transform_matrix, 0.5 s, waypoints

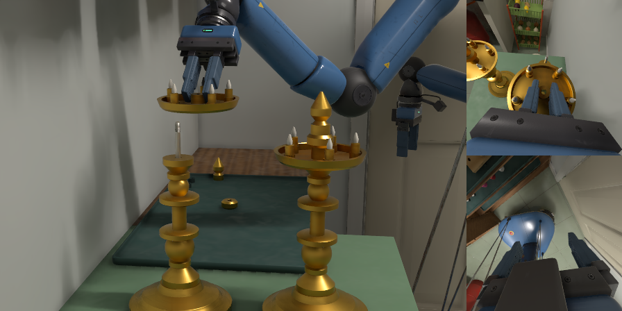R 272 -214 843, 0 0 -100, 0 -100 0, 94. L 375 723 1101, -18 68 -71, 97 25 0, 24. Base. Camera -180 1589 1230, 48 -85 -22, -87 -49 0
right matrix: 1.000 0.000 -0.001 0.272 0.000 -1.000 -0.001 -0.214 -0.001 0.001 -1.000 0.843; gripper: 0.094
left matrix: -0.178 0.968 -0.177 0.375 0.692 0.251 0.676 0.723 0.699 -0.002 -0.715 1.101; gripper: 0.024
base: 0.000 0.000 0.000

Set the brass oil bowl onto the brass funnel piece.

right matrix: 1.000 0.000 0.000 0.272 0.000 -1.000 0.000 -0.215 0.000 0.000 -1.000 0.843
left matrix: -0.179 0.967 -0.180 0.372 0.687 0.254 0.681 0.732 0.704 -0.002 -0.710 1.110; gripper: 0.012
base: 0.000 0.000 0.001
